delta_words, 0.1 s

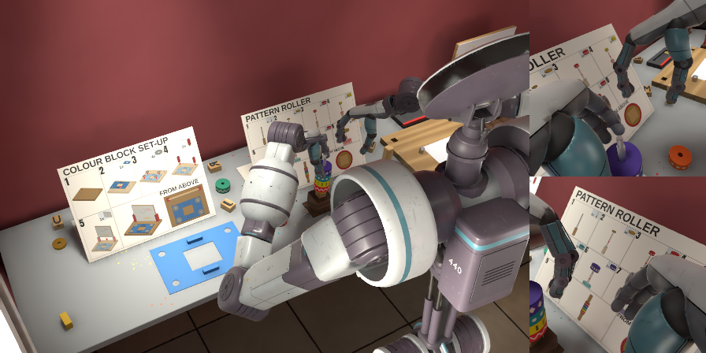R 311 1278 1484, -21 95 -23, -75 -1 67, 64, tips 22 16 153, 34 100 155, 9 100 155. L 203 1275 1382, 41 91 -4, -10 0 -99, 64, tips 21 -15 154, 34 -100 155, 9 -100 154. Base. Camera 1467, 1 70 72, 100 -2 0

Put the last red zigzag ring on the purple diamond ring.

R right 0 close 1t500499500i501500500m500500500 L left 21 up 15 away 1 open 4t500502500i500498500m500497500 B500500500
